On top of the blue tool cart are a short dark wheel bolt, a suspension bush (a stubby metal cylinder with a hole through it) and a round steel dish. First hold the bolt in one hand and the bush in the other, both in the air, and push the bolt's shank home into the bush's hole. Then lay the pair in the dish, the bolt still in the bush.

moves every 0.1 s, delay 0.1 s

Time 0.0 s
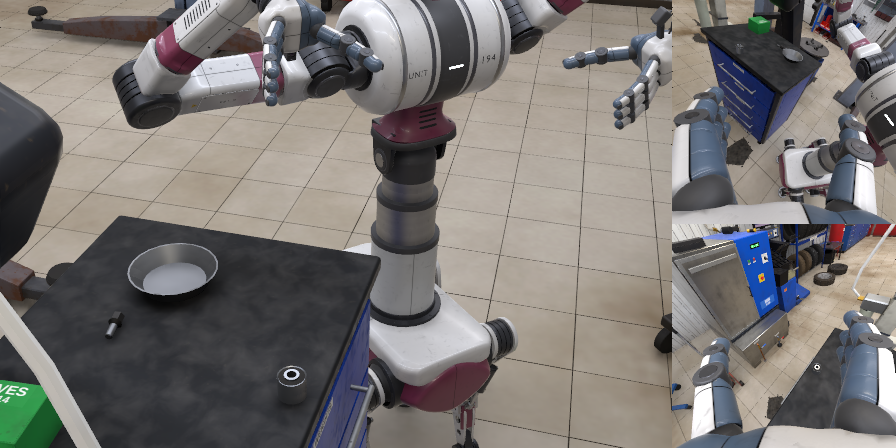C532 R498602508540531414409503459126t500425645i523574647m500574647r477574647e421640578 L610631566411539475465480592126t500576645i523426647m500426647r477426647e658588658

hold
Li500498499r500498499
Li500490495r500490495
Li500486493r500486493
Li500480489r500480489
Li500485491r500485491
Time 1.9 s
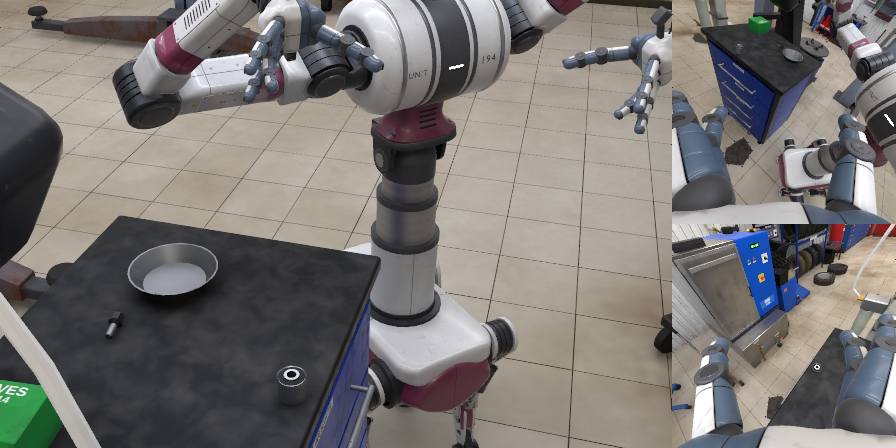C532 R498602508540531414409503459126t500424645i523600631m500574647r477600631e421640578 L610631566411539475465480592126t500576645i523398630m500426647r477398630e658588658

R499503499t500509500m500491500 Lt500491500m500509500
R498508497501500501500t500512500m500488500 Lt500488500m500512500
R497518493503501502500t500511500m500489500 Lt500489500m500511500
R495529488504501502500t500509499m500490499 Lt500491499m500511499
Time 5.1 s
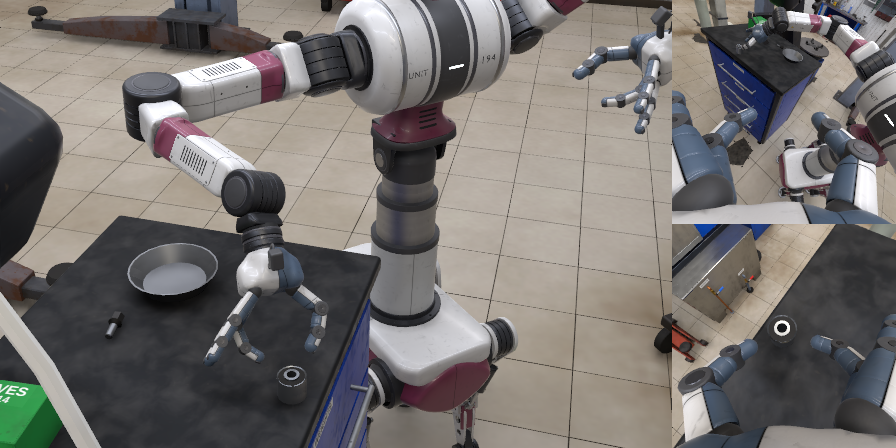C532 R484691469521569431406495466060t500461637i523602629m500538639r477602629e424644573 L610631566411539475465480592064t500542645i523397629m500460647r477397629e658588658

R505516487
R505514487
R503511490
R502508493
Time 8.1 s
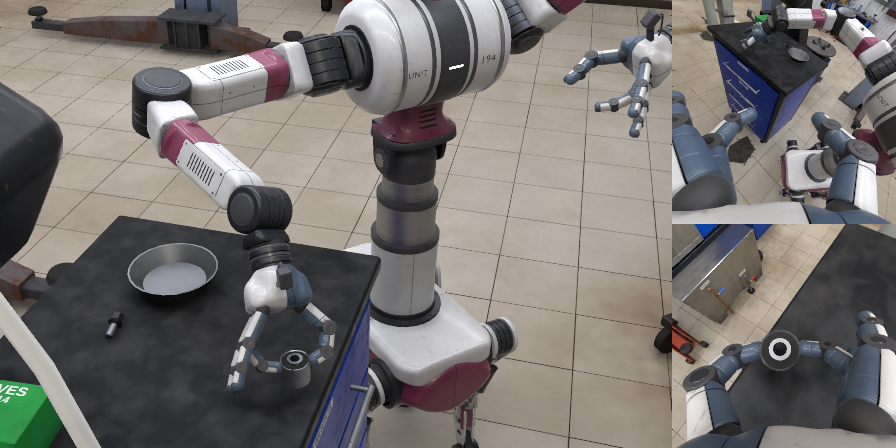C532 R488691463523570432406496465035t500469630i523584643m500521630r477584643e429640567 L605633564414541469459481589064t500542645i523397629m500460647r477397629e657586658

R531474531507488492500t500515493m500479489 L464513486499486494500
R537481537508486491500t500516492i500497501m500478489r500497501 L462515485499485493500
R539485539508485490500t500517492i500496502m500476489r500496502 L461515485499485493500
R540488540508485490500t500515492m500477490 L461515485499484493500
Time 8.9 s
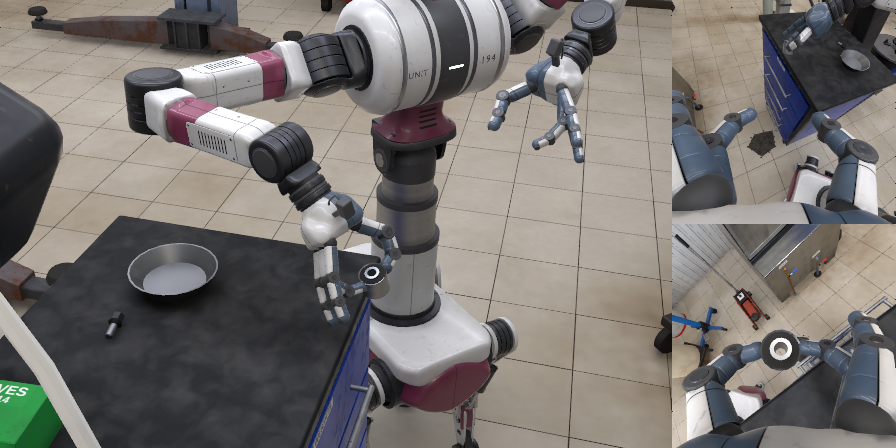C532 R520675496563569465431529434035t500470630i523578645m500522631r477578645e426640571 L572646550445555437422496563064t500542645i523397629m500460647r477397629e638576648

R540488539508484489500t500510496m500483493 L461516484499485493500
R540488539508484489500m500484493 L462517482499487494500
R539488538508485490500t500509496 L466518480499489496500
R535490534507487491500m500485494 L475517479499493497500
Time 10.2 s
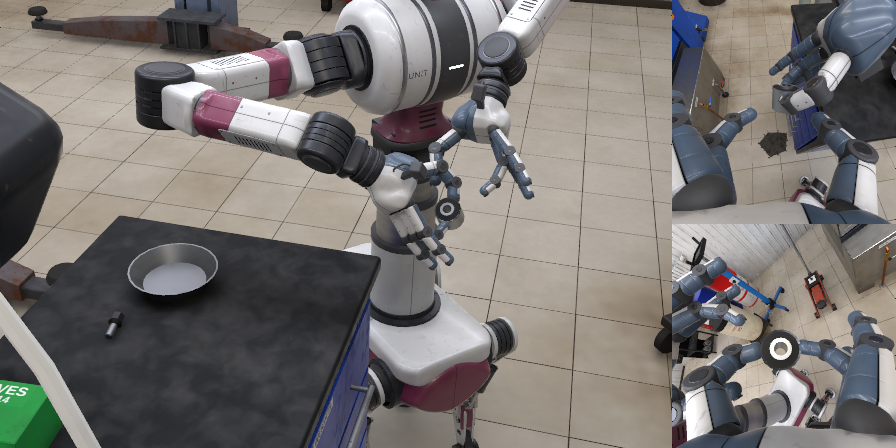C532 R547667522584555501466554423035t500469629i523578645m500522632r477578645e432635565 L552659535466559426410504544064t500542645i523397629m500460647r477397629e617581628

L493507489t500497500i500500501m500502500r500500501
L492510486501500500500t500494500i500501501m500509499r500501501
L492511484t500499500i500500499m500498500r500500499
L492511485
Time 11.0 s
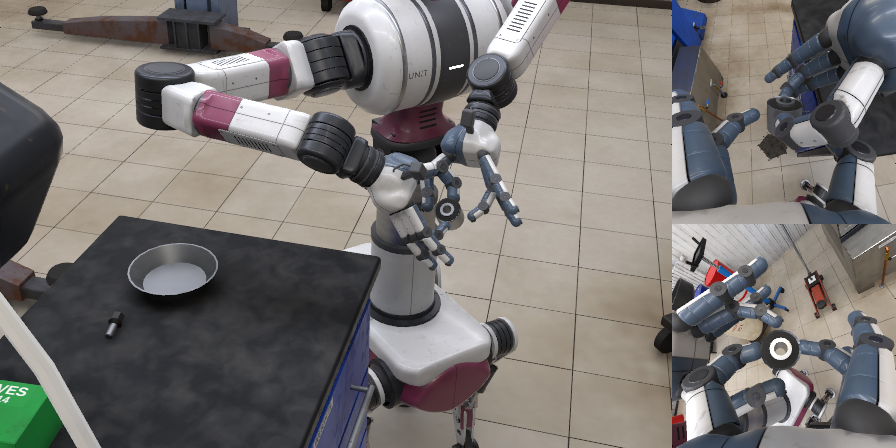C532 R547667522584555501466554423035t500469629i523578645m500522632r477578645e432635565 L548666526467560427410504544057t500538645i523400632m500464646r477400632e609587619

Li500496496r500496496
Li500496496r500496496
hold
Lt500492500i500497497m500508500r500497497
Lt500488500m500512500
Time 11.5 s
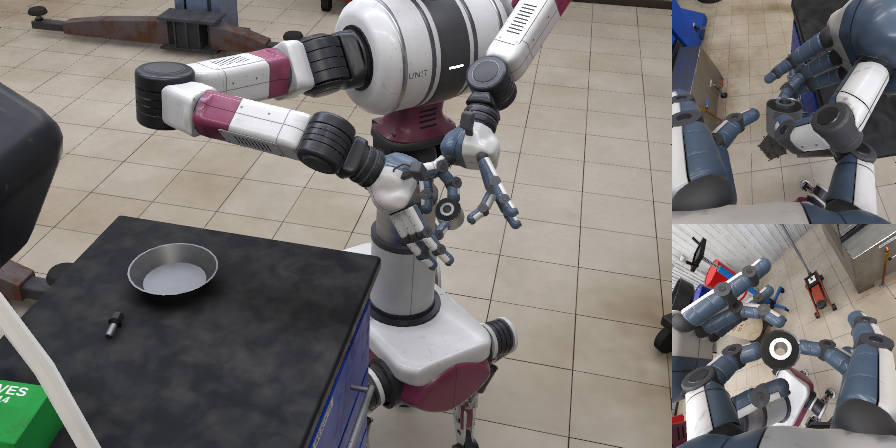C532 R547667522584555501466554423035t500469629i523578645m500522632r477578645e432635565 L547666526467560427410504544055t500537645i523401632m500465646r477401632e609587619

Lt500488500m500512500
Lm500507500
Lt500494499i500497497m500509498r500497497
Rt500509497m500484492 Lt500485495i500499500m500524491r500499500
Lt500476491i500502502m500536483r500502502
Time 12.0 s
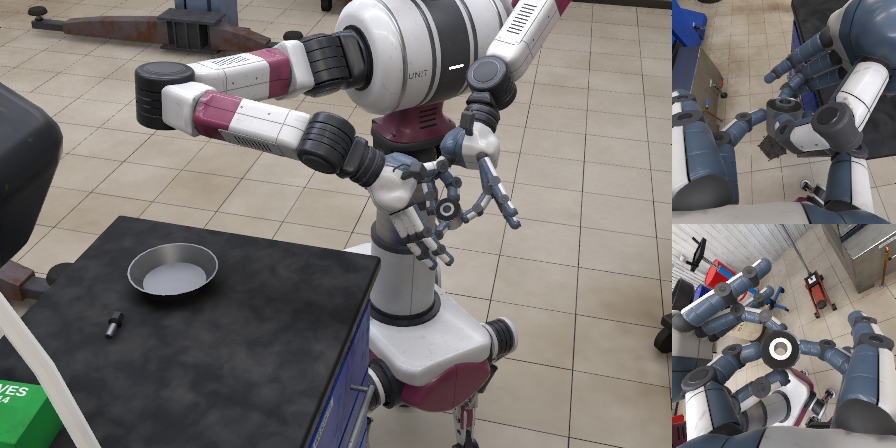C532 R547667522584555501466554423035t500469629i523578645m500522631r477578645e432635565 L547666526467560427410504544037t500528645i523402633m500474646r477402633e609587619

Lt500475490i500505504m500537482r500505504
L500500500t500474490i500506505m500538482r500506505
Li500507505r500507505
hold
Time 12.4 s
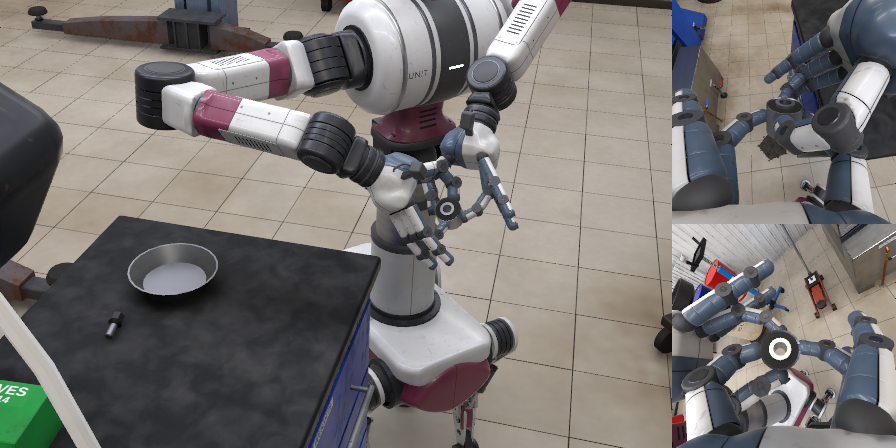C532 R547667522584555501466554423035t500469630i523578645m500521631r477578645e432635565 L547666526467560427410504544034t500527644i523406637m500475646r477406637e609587619

Li500503502r500503502
Li500504502r500504502
Rt500507498m500487494
Rt500502499m500495498 Li500504502r500504502
Rt500499500m500501500 Li500505503r500505503
Rt500498500m500502500 Li500506503r500506503
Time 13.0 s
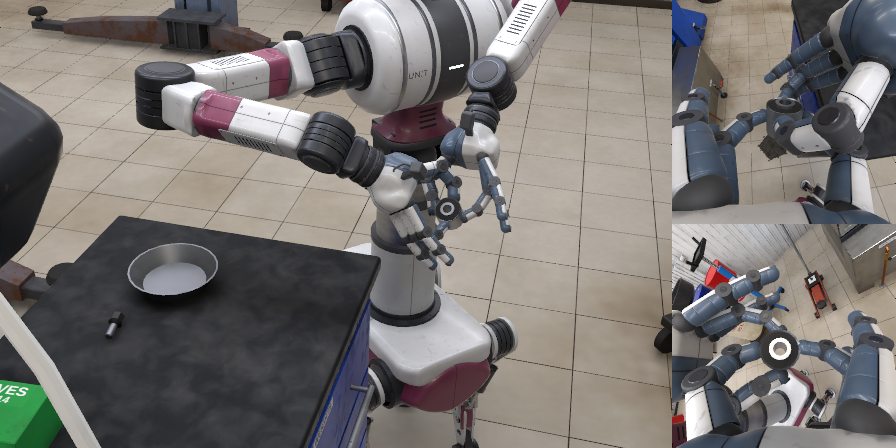C532 R547667522584555501466554423037t500468630i523578645m500522631r477578645e432635565 L547666526467560427410504544034t500527644i523415642m500475646r477415642e609587619

Rt500497500m500503500
Rt500496500m500504500
Rt500493505i500512493m500513504r500512493 Li500503501r500503501
Rt500495506i500514492m500511504r500514492
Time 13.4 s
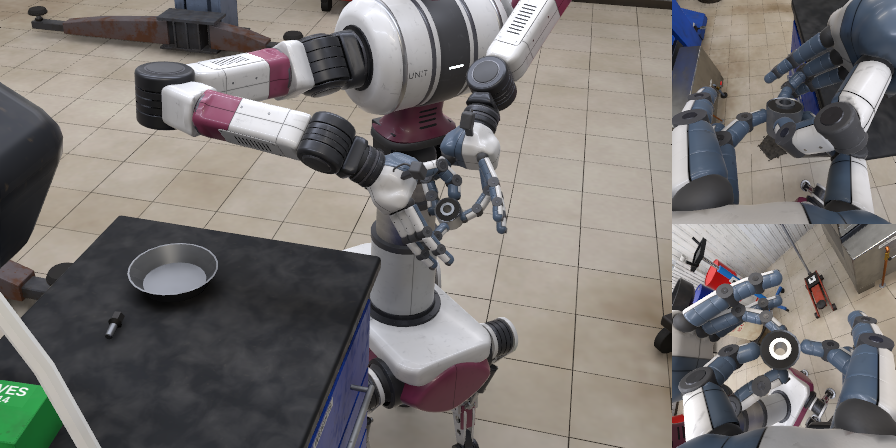C532 R547667522584555501466554423044t500465630i523578645m500526632r477578645e432635565 L547666526467560427410504544034t500527644i523420644m500475646r477420644e609587619

Rt500499502i500514492r500514492
Ri500513491r500513491
R499500500t500502499i500511492r500511492
R495497500i500509493r500509493
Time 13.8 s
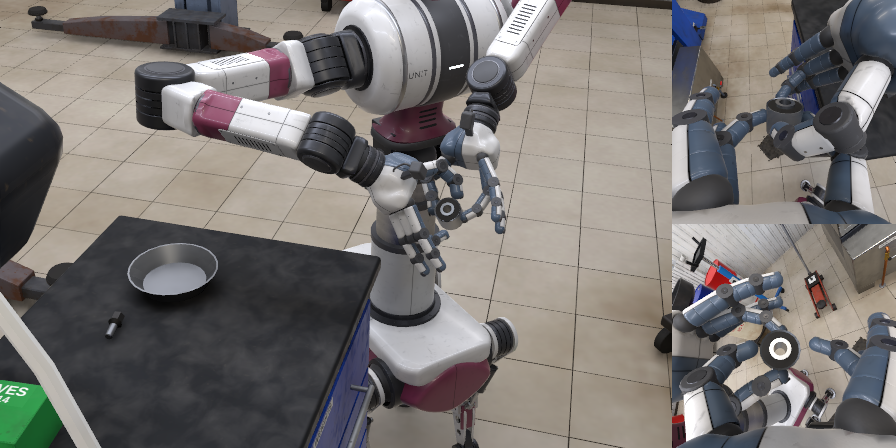C532 R547667522584555501466554423056t500462634i523595635m500535635r477595635e432635565 L547666526467560427410504544034t500527644i523422645m500475646r477422645e609587619

R488492500
R477486500501501500500
R467482499503503500500
R461486499508509501500i500501499r500501499 L500499500500500499500
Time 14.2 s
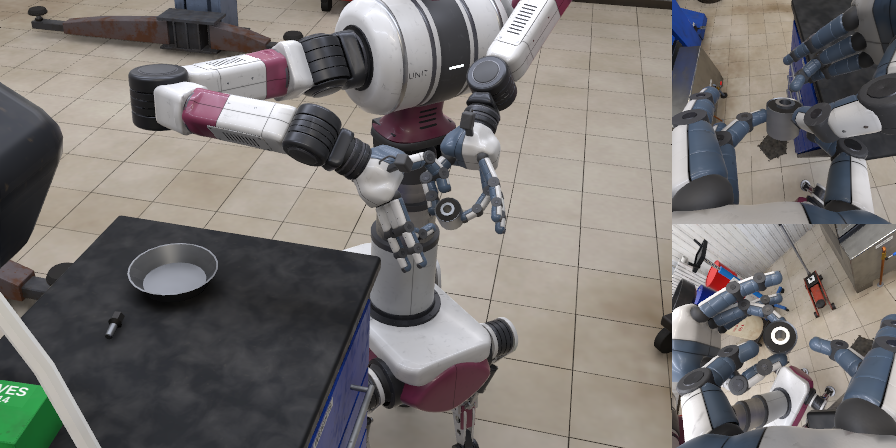C532 R538662522584555500464556425055t500463633i523602630m500536635r477602630e427639570 L547666526467560427410504544034t500527644i523422645m500475646r477422645e609587619

R459493498515517502500
R462500498520522503500
R465505497522525504500 L500500500
R468508496523526504500 L500500500500500501500
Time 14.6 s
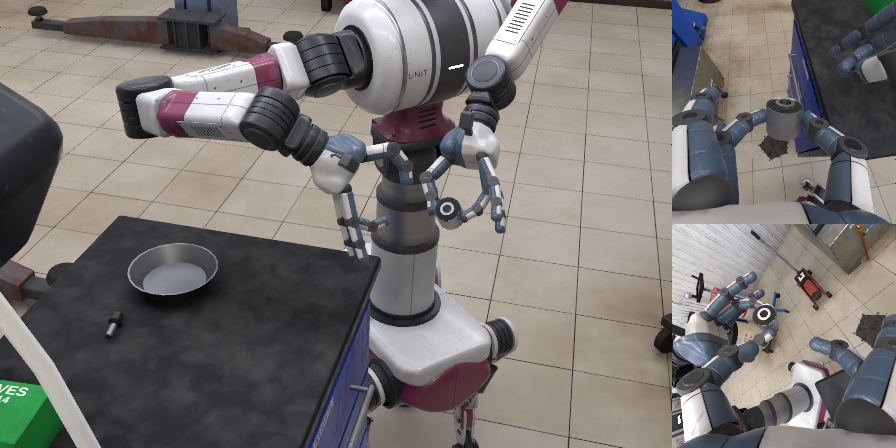C532 R524660521581558492447568450055t500463633i523603629m500536635r477603629e421646577 L547666525467560427410505544034t500527644i523422645m500475646r477422645e608587620

R468508497523526504500
R468508497523526504500e492508515 L500500500501499502500
R468508497523526504500 L500500500501498503500
R468508496523526504500 L501500500501497504500
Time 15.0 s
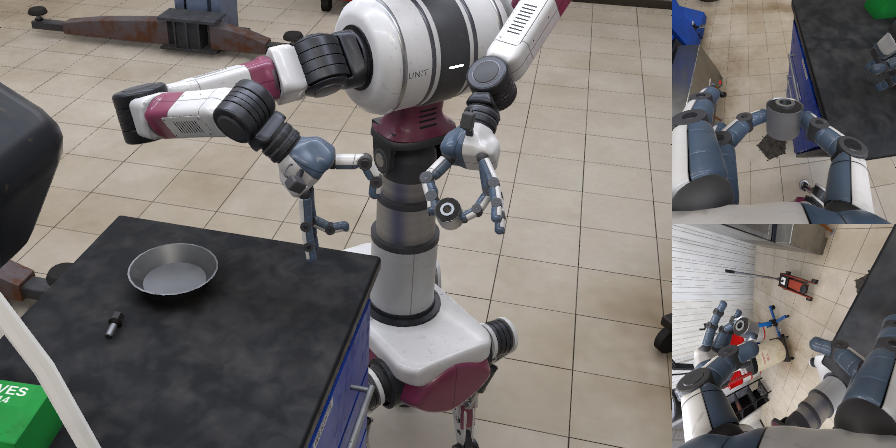C532 R508664519572567483433574504055t500463633i523603629m500536635r477603629e417652586 L547666525467559427410502543034t500527644i523422645m500475646r477422645e609588619

R468508496522526504500 L501500500502496504500
R468508496522526504500 L501500500502496505500
R467508496523526504500 L500500501502495506500
R468508496523526504500 L500501500502495507500
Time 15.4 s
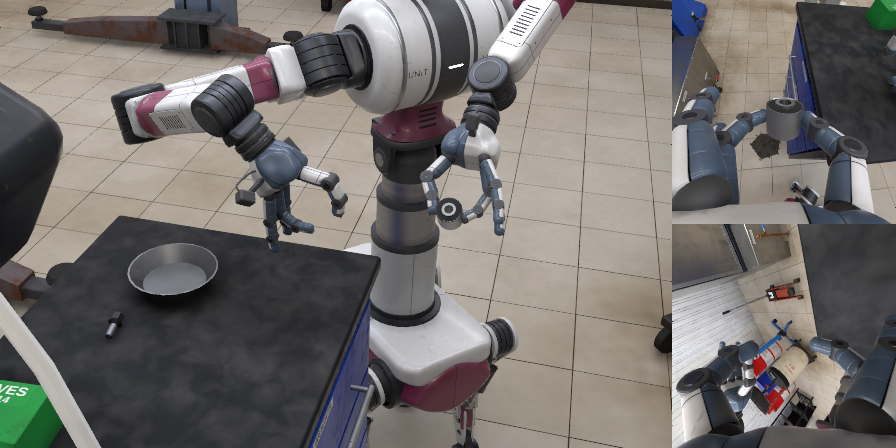C532 R494668518562576481440561551055t500463633i523603629m500536635r477603629e416654589 L547666526467559427407494537034t500527644i523422645m500475646r477422645e612589618

R469508496522526504500 L500500499502495507500
R468508496521526503500 L500500500502495507500
R467508496520528502500 L500500501503495508500
R467508496518529502500 L501500500503495508500
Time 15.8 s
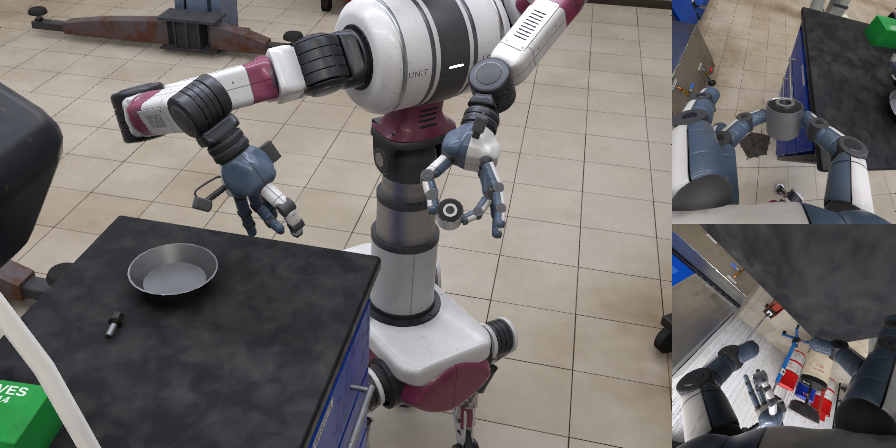C532 R482671516553583484461541583055t500463633i523603629m500536635r477603629e415654589 L547666525466558426406485531034t500527644i523422645m500475646r477422645e615591617

R467508496515530501500 L501500500502495507500
R467508496512532500500 L500500500502495507500
R467508497511533500500 L500501501502495507500
R468508497510533500500 L500500500502495507500
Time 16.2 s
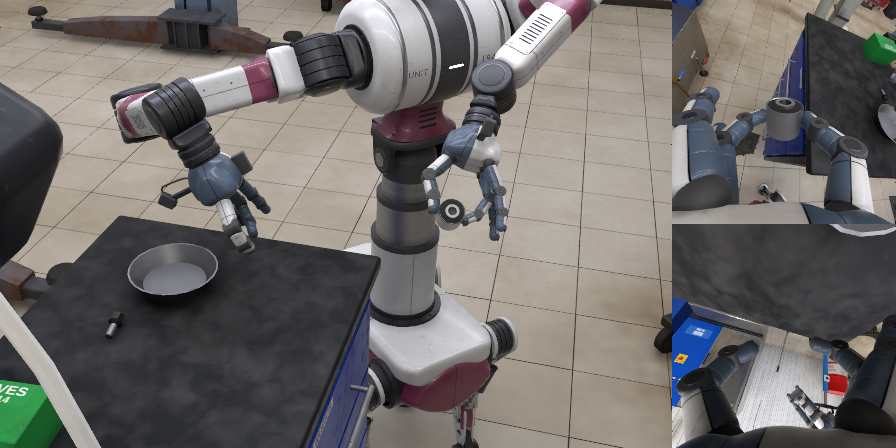C532 R466675514543588479509519598055t500463633i523603629m500536635r477603629e414657594 L548666525466557425406472522034t500527644i523422645m500475646r477422645e620595615

R469508497508533500500 L500500500503495507500
R468508497508533500500 L500500500503494507500
R468508497508534500500 L500500500502494508500
R469508497508534500500 L500501500502495508500
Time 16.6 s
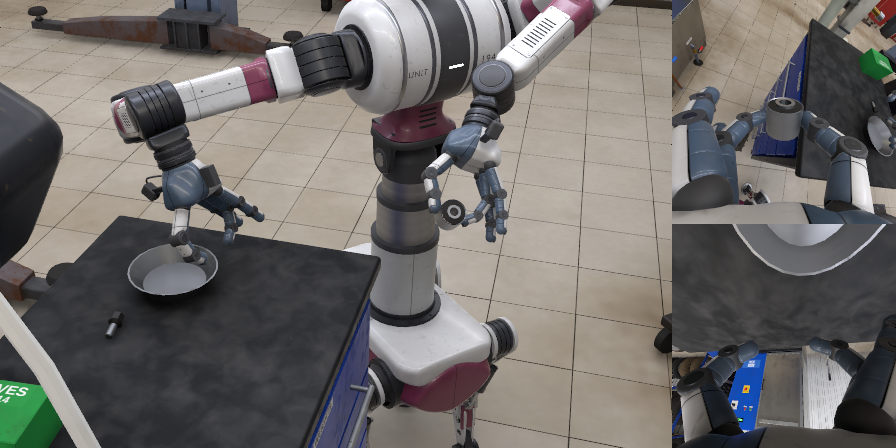C532 R452678513532590471555507583055t500463633i523603629m500536635r477603629e413659599 L548667525466556425409461513034t500527644i523422645m500475646r477422645e623599614

R469508497508533500500 L501501500502495507500
R468508496508533500500 L500500500502495507500
R468508496508534500500 L500500500502495507500
R469508496508534500500e499493499 L500500500502496506500
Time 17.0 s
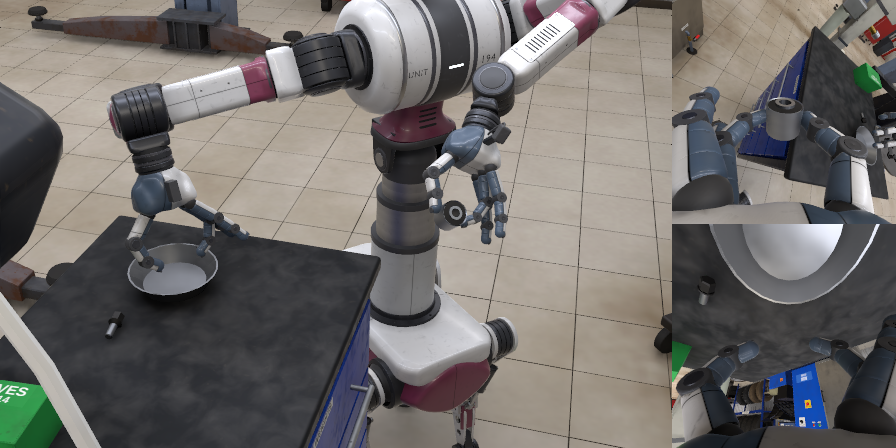C532 R440681512519593470585500553055t500463633i523603629m500536635r477603629e412659600 L548667525465555424412453506034t500527644i523422645m500475646r477422645e626602613

R468508495508533500500 L500500500502497505500
R467511494508532500500 L500500500502497504500
R468514491507530500500 L500500500501497503500
R473518489506523501500
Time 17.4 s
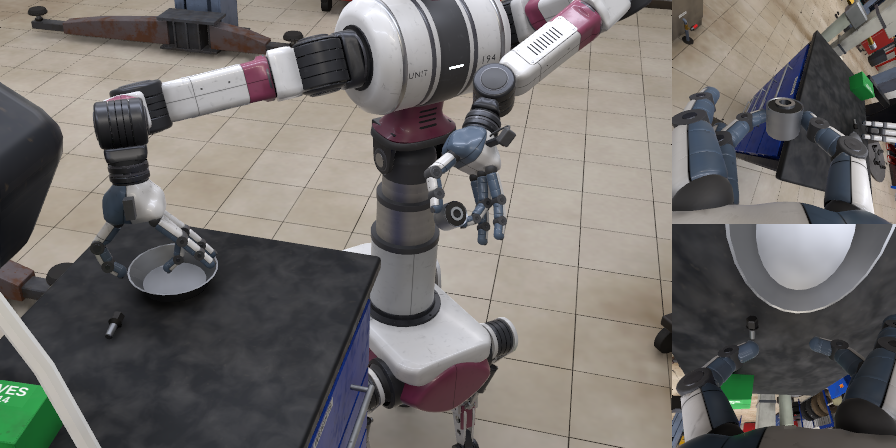C532 R425687509506597476600495502055t500463633i523603629m500536635r477603629e412656598 L548667525466555424416446500034t500527644i523422645m500475646r477422645e628604612

R479520487504515501500 L500500500500499501500
R487517488 L500499500500500501500
R492513491500502500500
R497507495
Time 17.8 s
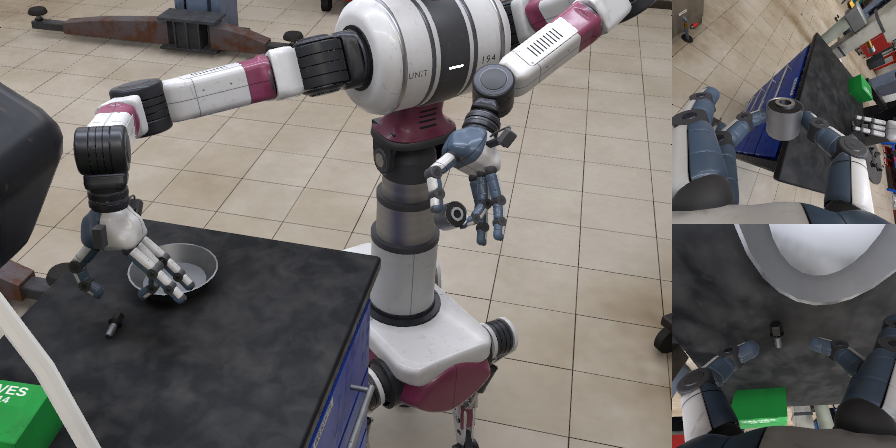C532 R418693504502598479599495488055t500463633i523603629m500536635r477603629e413654594 L548667525465554424416445499034t500527644i523422645m500475646r477422645e628605612

hold
hold
hold
R499505500500502500500t500508496m500492495
R498510499500504500500t500503500m500497500
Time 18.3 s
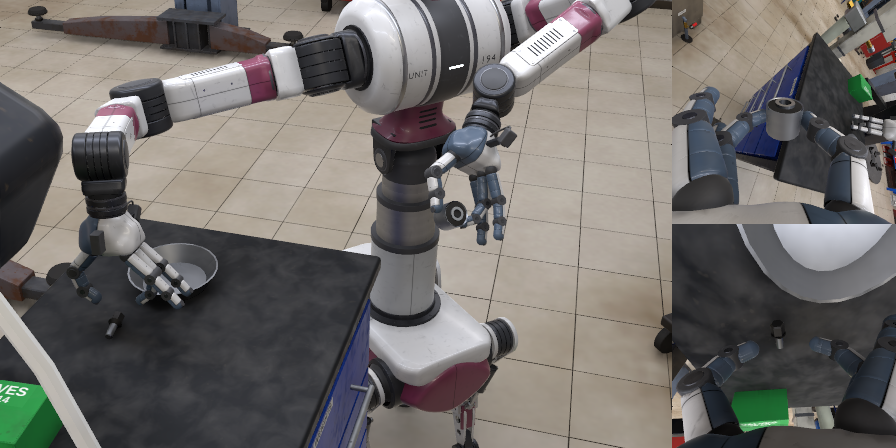C532 R418694504502598479599495488055t500463633i523603629m500536635r477603629e414654594 L548667525465554424416445499034t500527644i523422645m500475646r477422645e628605612

R497514499500504500500t500507498i500496503m500488497r500496503
R497515499500503500500t500504498i500501500m500498498r500501500
R498514499500502500500t500506497i500501499m500496497r500501499
R499512500500502500500t500500498m500498498
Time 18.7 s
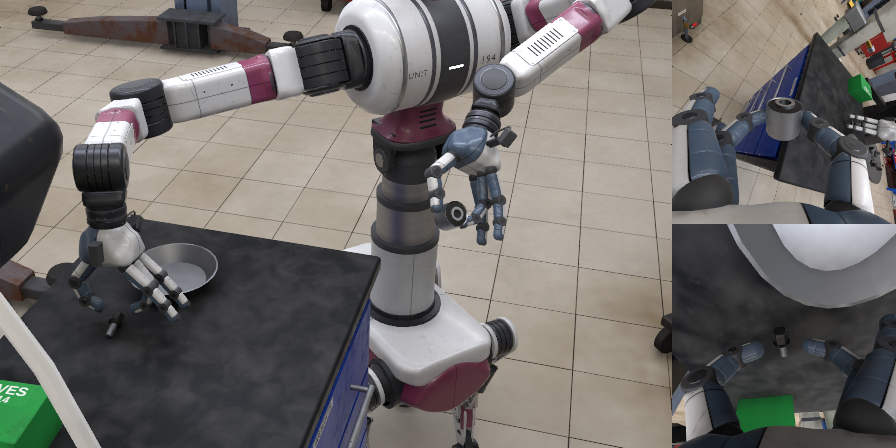C532 R417700503501598479598495483039t500470630i523601630m500527632r477601630e413654594 L548667525465554424416445499034t500527644i523422645m500475646r477422645e628605612

R500511500t500503499
R500509500t500507498i500498502m500491496r500498502
R500506500t500503500i500501500m500499500r500501500
R500502500t500503499i500498502m500495498r500498502
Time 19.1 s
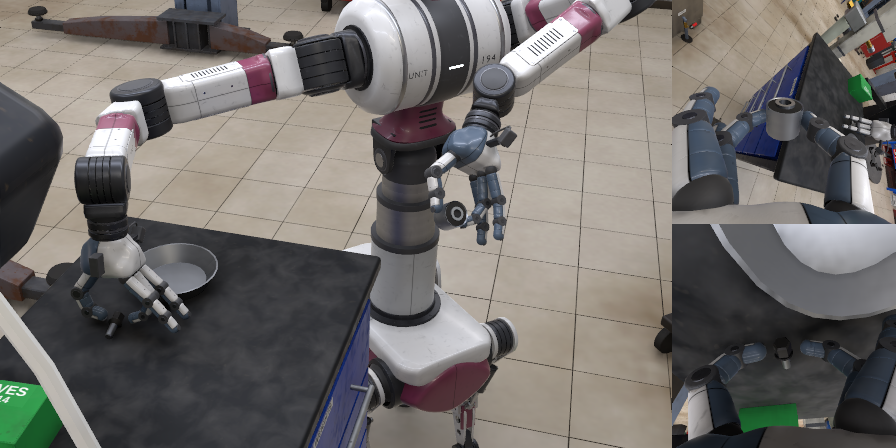C532 R416704503501598479598495481033t500473628i523602629m500524630r477602629e413655594 L548667525465554424416445499034t500527644i523422645m500475646r477422645e628605612

Rt500499501i500500499m500503502r500500499
Rt500498501
Ri500504497r500504497
Rt500505501i500503497m500496501r500504497
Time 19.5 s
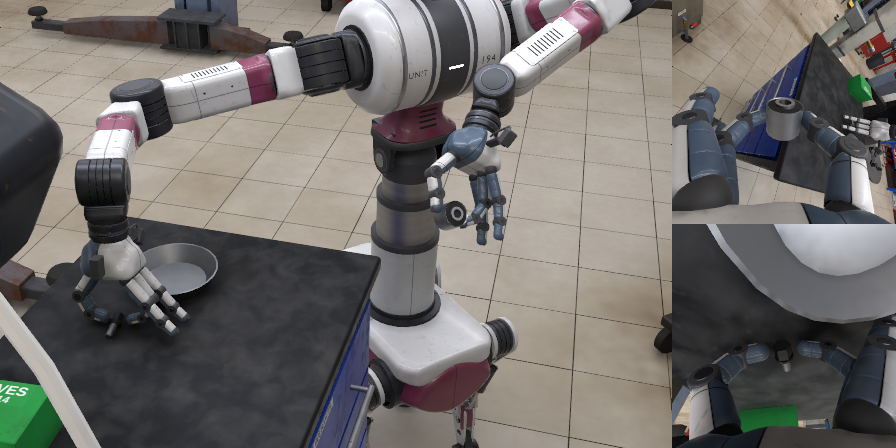C532 R416705503501598479598495481030t500475628i523599632m500523630r477599632e413655594 L548667525465554424416445499034t500527644i523422645m500475646r477422645e628605612

Rm500495500
Rm500495500
Rt500504500m500495500
Rm500495500
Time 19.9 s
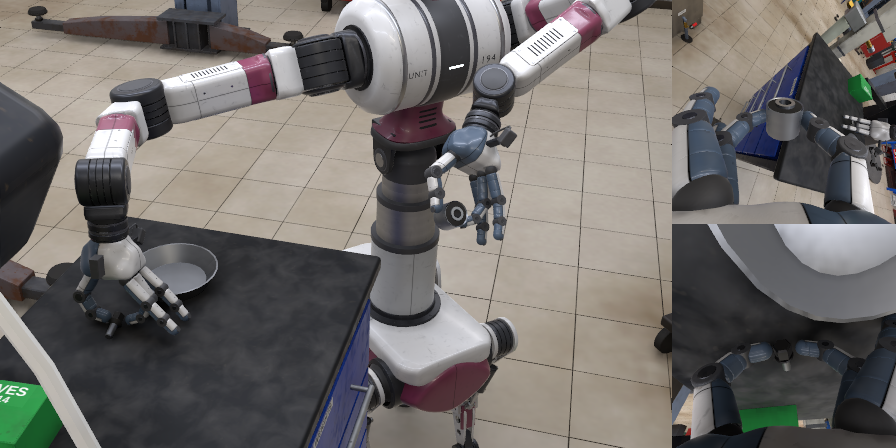C532 R416705503501598479598495482023t500479629i523602629m500519631r477602630e413655594 L548667525465554424416445499034t500527644i523422645m500475646r477422645e628605612

Rt500502500m500495500
Rt500503500m500495500
Rt500499500m500498499
Rt500501499i500497503m500495497r500499500
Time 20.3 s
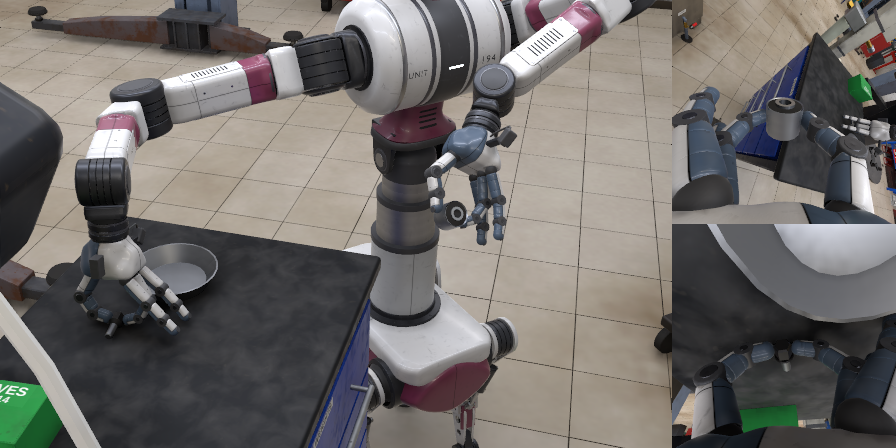C532 R416705503501598479598495482017t500481629i523602629m500515631r477601631e413655594 L548667525465554424416445499034t500527644i523422645m500475646r477422645e628605612

Rt500503497i500494505m500493495r500496503
Ri500494505m500493496r500493505
Rt500505498i500494505m500492497r500494504
Ri500494505r500497502
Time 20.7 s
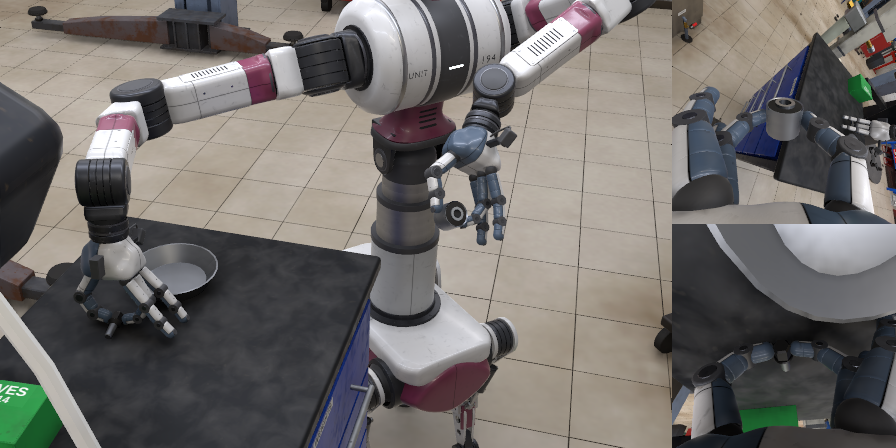C532 R417705503501598479598495482015t500481628i523598633m500514630r477592638e413655594 L548667525465554424416445499034t500527644i523422645m500475646r477422645e628605612

Ri500494505r500499500
Rt500505498i500494505r500501499
R499500500t500507497i500494505m500490495r500503498
R500495500t500512494m500483489r500505497
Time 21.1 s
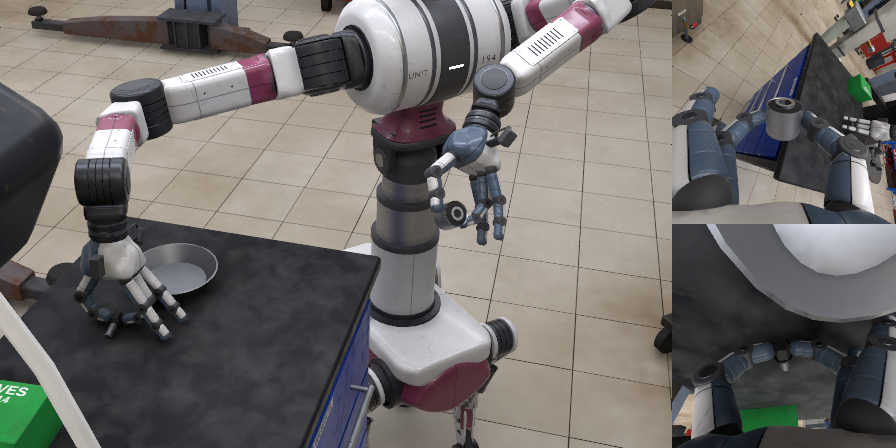C532 R417705503501598479598495482015t500481628i523597634m500513631r477586642e413655594 L548667525465554424416445499034t500527644i523422645m500475646r477422645e628605612

R500490501t500515492i500494504m500477485
R504481505i500495503r500503498
R508474510499499501500t500515492i500496502m500477485
R518467513498492501500t500515491i500494503r500499500
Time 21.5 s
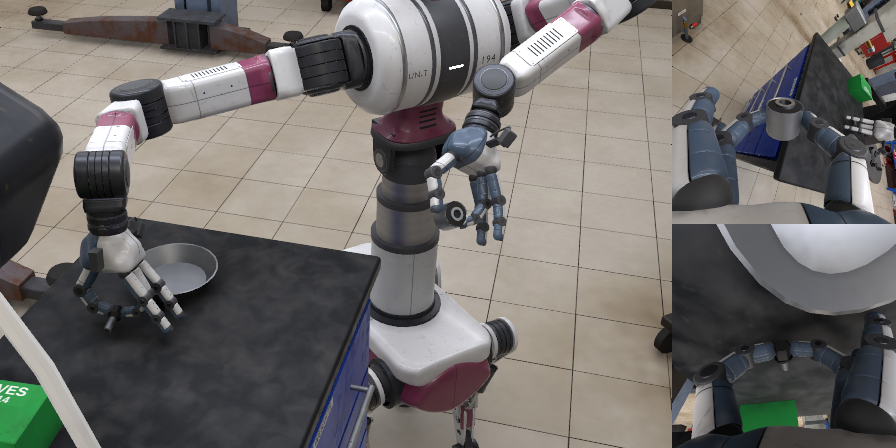C532 R417700504501598479598495482013t500482628i523590639m500513630r477590640e413655595 L548667525465554424416445499034t500527644i523422645m500475646r477422645e628605612

R527464513498484500500t500515491i500493504
R534472507497475500500i500493504m500478486r500498501
R538483501496469500500i500494503r500495503
R539488497496466500500
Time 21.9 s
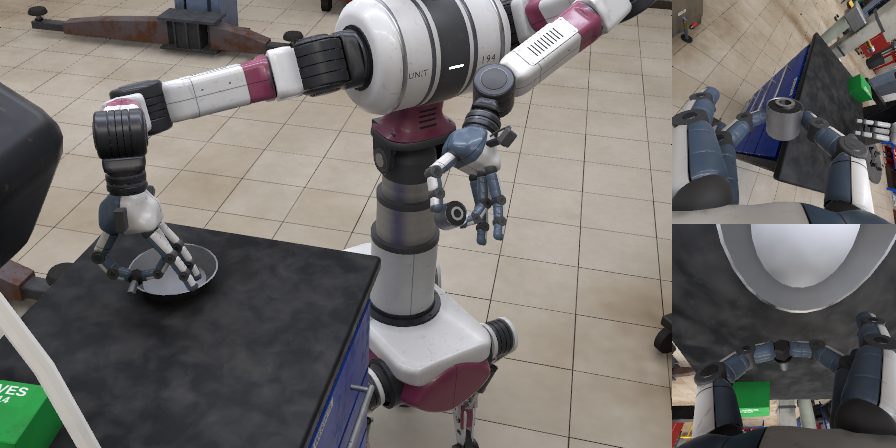C532 R429686508506597475600496509011t500483628i523582643m500512630r477588640e413656597 L548667525465554424416445499034t500527644i523422645m500475646r477422645e628605612

R539489496496465500500
R539490496495465500500i500498501r500497501
R539490496495466500500
R538490496495466499500
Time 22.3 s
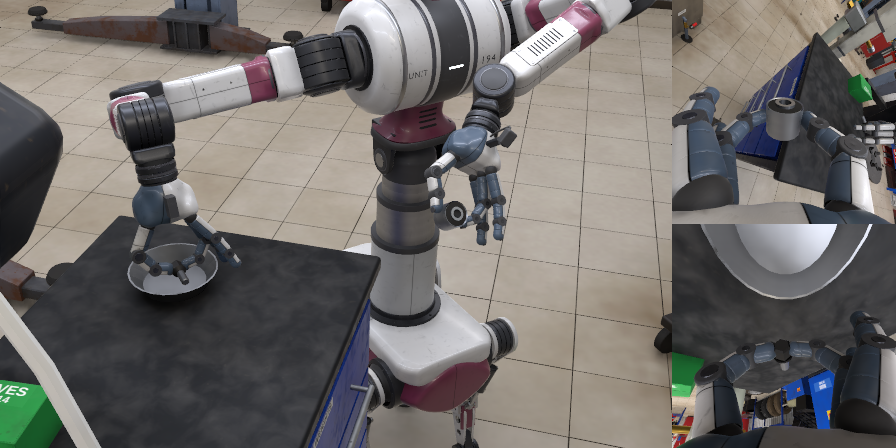C532 R444683507517595475586498551011t500483628i523579644m500512630r477583643e414655593 L548667525465554424416445499034t500527644i523422645m500475646r477422645e628605612

R538490496495466499500r500496501 L500500500
R538490496495466500500
R538489495495466500500
R538489495495466500500
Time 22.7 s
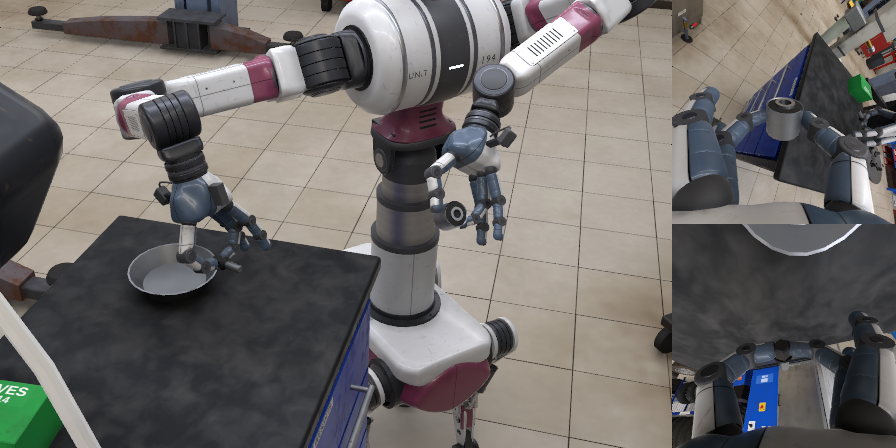C532 R460678505528594479551504586011t500483628i523578645m500512630r477579644e416651587 L548667525465554424416445499034t500527644i523422645m500475646r477422645e628605612

R538490495495466499500
R539490496495466499500
R539489496494466500500
R539489496492467499500
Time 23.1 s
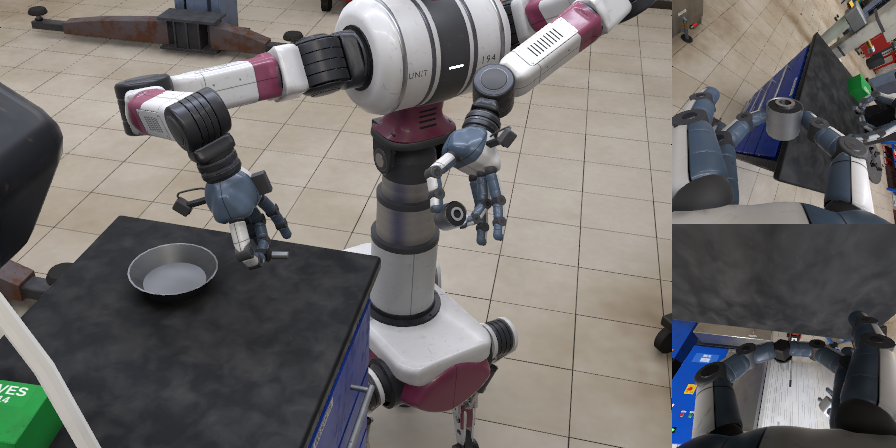C532 R479673503537592491497511599011t500483628i523578645m500512630r477578644e423642575 L548667525465554424416445499034t500527644i523422645m500475646r477422645e628605612

R539490496490467498500
R539490496488468497500
R539489496486469495500
R539490496484470494500
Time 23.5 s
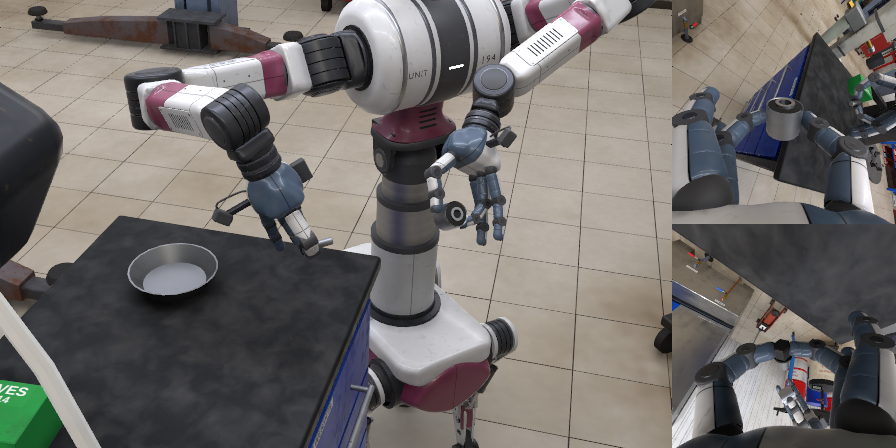C532 R496669502542590495453526584011t500483628i523578645m500512630r477578644e429637567 L548667525465554424416445499034t500527644i523422645m500475646r477422645e628605612

R538490496483470493500e510496489
R538490497483471493500e511499488
R538490496483471493500e512496489
R538490496483471493500e514496487
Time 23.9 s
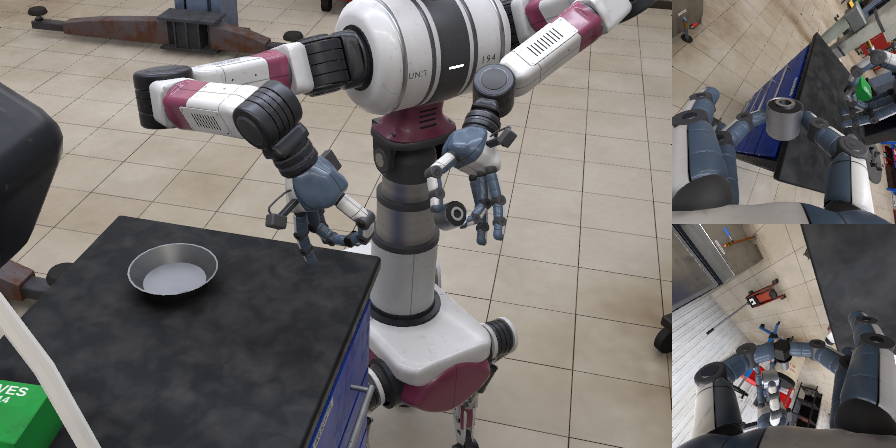C532 R512665500552585495427548548011t500483628i523578645m500512630r477578644e434635562 L548667525465554424416446499034t500527644i523422645m500475646r477422645e628605612

R538490496483471492500e516496486
R538491496483471492500
R538490495483471493500
R538490496483471493500
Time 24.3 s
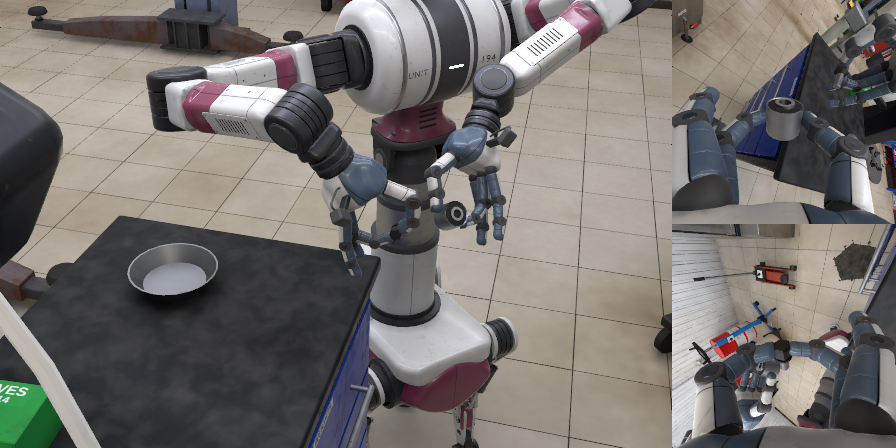C532 R529661498562578500422562501011t500483628i523578645m500512630r477578644e443633555 L548667525465554424416445499034t500527644i523422645m500475646r477422645e628605612

R539490496483471493500
R538490496482471492500
R538490497482471492500
R538491500483471493500
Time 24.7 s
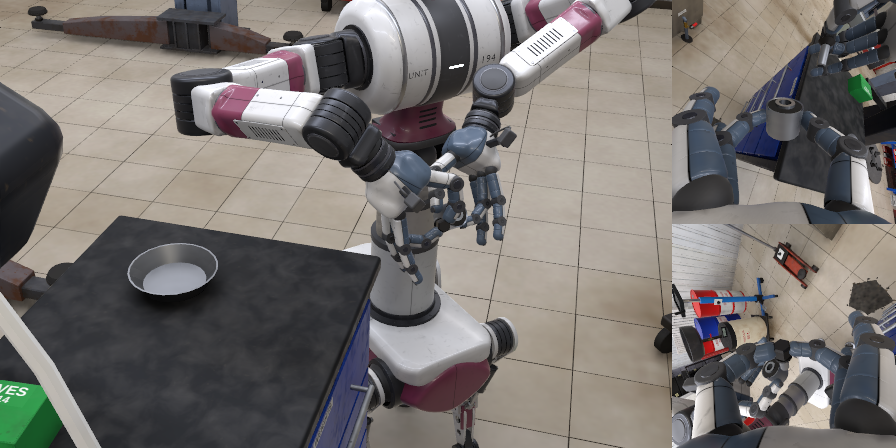C532 R545656497568573509438564454011t500483628i523578645m500512630r477578644e455631548 L548667525465554424416445499034t500527644i523422645m500475646r477422645e628605612

R536491507484473494500
R525494519489482495500
R511499529494491497500
R499503527498497499500
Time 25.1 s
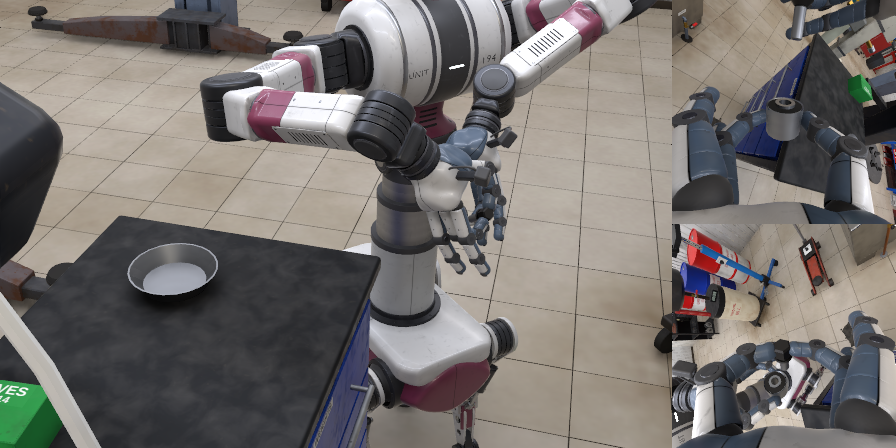C532 R558653500569570518462556427011t500483628i523578645m500512630r477578644e462631545 L548667525465554424416445499034t500527644i523422645m500475646r477422645e628605612

R495506520
R495508513
R495508510
R496504506
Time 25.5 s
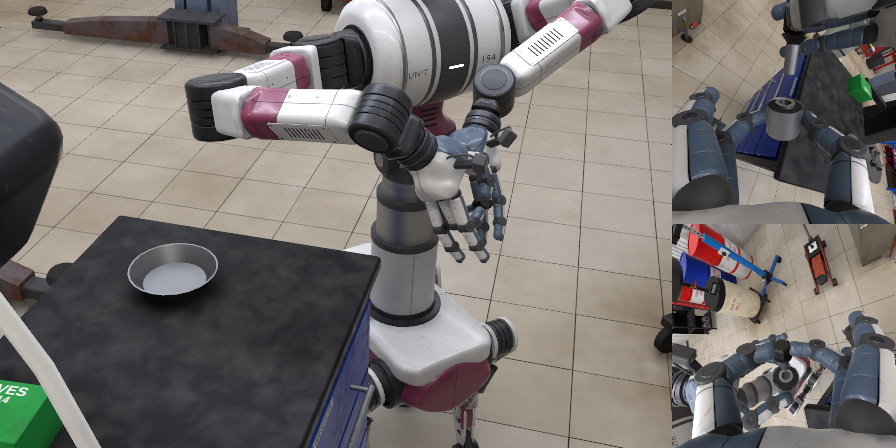C532 R557656509569570518464555425011t500483628i523578645m500512630r477578644e456632547 L548667525465554424416445499034t500527644i523422645m500475646r477422645e628605612

hold
hold
hold
hold
